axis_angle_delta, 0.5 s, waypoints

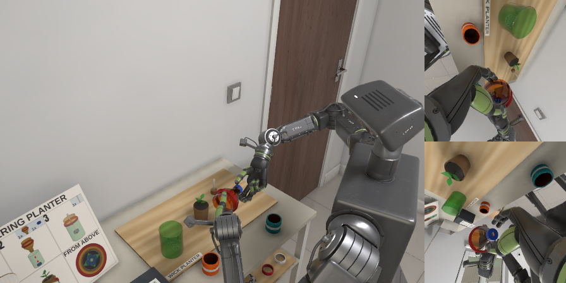R 411 -70 224, 18 98 -1, -21 3 -98, 49, tips 15 15 124, 24 78 125, 6 78 126, -10 41 63, -22 40 57. L 426 25 227, 39 -92 5, -7 2 100, 66, tips 15 -8 124, 24 -88 126, 7 -90 126, -10 -41 57, -21 -41 51. Base. Camera 58 805 982, 40 -76 -52, -88 -47 1

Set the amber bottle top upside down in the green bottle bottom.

right position: 0.2 -3.1 -0.1; rotation: -0.70 -0.35 0.63 3.4; gripper: 4.9; thumb: 0.0 0.0 0.0; index: 0.0 0.1 0.0; middle: 0.0 0.0 0.0; ring: 0.0 -0.2 0.3; little: 0.1 0.0 0.2
left position: 0.1 0.1 0.0; rotation: 0.86 -0.45 -0.22 1.1; gripper: 5.1; thumb: 0.1 -1.0 0.0; index: -0.1 0.5 0.0; middle: 0.0 0.7 0.0; ring: 0.0 -0.1 -0.1; little: 0.0 0.0 -0.1
base: 0.0 0.0 0.0
